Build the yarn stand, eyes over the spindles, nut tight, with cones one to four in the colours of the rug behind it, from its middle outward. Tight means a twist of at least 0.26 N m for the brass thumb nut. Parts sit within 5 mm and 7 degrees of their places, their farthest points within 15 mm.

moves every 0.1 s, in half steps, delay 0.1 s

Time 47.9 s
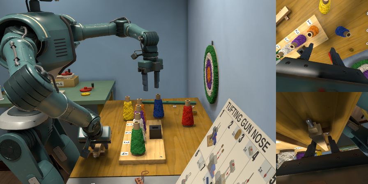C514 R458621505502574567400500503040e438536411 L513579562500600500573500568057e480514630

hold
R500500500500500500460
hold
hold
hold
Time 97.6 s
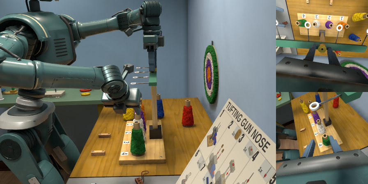C514 R490577478518567572597500476048e418522403 L513550521500600500499500600038e488505592

L500500500502382499500
L500500500502384499500e498488499
L500500500500384500500
L500500500500384500500
L500500500500382500500
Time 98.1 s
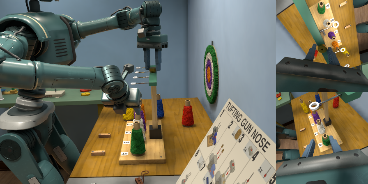C514 R490577478518567572597500476048e418523403 L513550521500600500417500556038e488503592

L500500500499382498500
L500500500501382498500
L501500502502382499500
L500500500500384500500
L500500500500382500500
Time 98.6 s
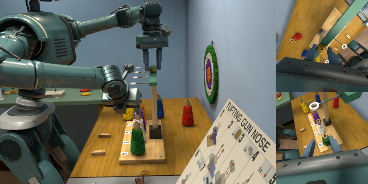C514 R490577478518567572597500476048e418523403 L513550521500600501411500454038e487501592

L500500500500382500500
L500500500500384500500
L500500500500384500500
L500500500502384499500e495480497
L500500500502382499500
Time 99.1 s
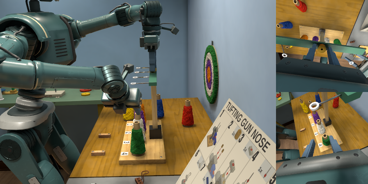C514 R490577479518567572597500476048e418523403 L513550521500600500508500400038e487498592

L500498500500382500500
L500500500500384500500
L500500500502398499500
L500500500502416499484
L500500500500450500500
